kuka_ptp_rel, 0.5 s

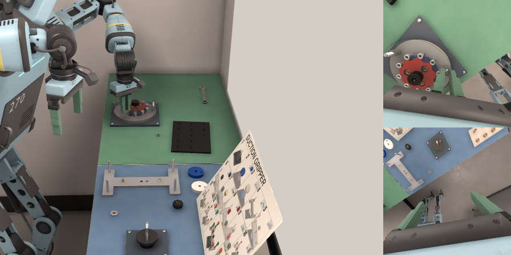R joints -1 136 35 96 132 -91 29, 435 -345 391, 0 0 -100, 0 -100 0, 110. L joints -29 116 26 132 86 -59 24, 341 332 66, 0 -1 -100, -58 -81 1, 12. Torso joints 461. Base. Camera 987 -1413 1047, -18 85 -50, 97 23 4

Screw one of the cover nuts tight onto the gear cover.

R: PTP_REL {A1 -0.36, A2 -0.01, A3 -0.10, A4 0.15, A5 -0.08, A6 0.27, A7 0.04}
L: PTP_REL {A1 -0.52, A2 0.61, A3 -0.29, A4 -0.25, A5 -0.16, A6 0.50, A7 -62.57}
L: GRIP(0.1)
SET_torso({t1 1.6})
